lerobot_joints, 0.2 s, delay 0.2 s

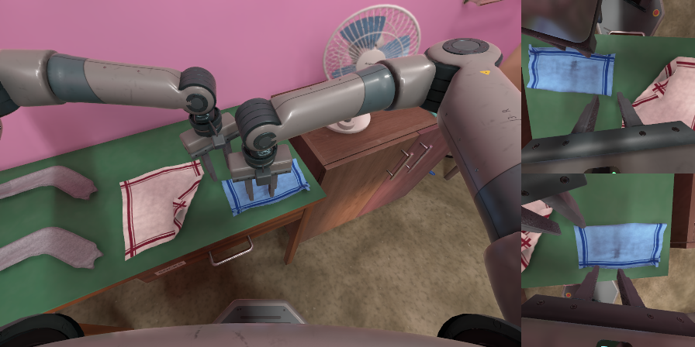R joints 87 16 -100 122 78 -84 96, 447 -1 176, 7 -2 -100, 19 -98 3, 43. L joints 90 33 -103 115 86 -76 -62, 518 110 176, -2 -5 -100, -57 82 -3, 43. Torso joints 694. Base. Head 0 54. Camera 128 1 714, 58 0 -82, 0 -100 0
{"right_j1.pos": 86.9, "right_j2.pos": 15.7, "right_j3.pos": -100.2, "right_j4.pos": 121.6, "right_j5.pos": 78.0, "right_j6.pos": -84.4, "right_j7.pos": 96.0, "right_grip.pos": 34, "left_j1.pos": 90.0, "left_j2.pos": 33.0, "left_j3.pos": -102.8, "left_j4.pos": 115.5, "left_j5.pos": 85.8, "left_j6.pos": -75.6, "left_j7.pos": -62.3, "left_grip.pos": 34, "t1.pos": 694.2, "forward.pos": 0.0, "left.pos": 0.0, "turn_left.pos": 0.0, "pan.pos": 0.1, "tilt.pos": 54.4}

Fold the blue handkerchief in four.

{"right_j1.pos": 86.7, "right_j2.pos": 5.4, "right_j3.pos": -100.5, "right_j4.pos": 114.5, "right_j5.pos": 78.8, "right_j6.pos": -84.2, "right_j7.pos": 87.7, "right_grip.pos": 34, "left_j1.pos": 89.2, "left_j2.pos": 33.2, "left_j3.pos": -102.6, "left_j4.pos": 114.0, "left_j5.pos": 86.4, "left_j6.pos": -75.1, "left_j7.pos": -76.3, "left_grip.pos": 34, "t1.pos": 690.3, "forward.pos": -0.1, "left.pos": 0.0, "turn_left.pos": 0.0, "pan.pos": 0.1, "tilt.pos": 54.4}
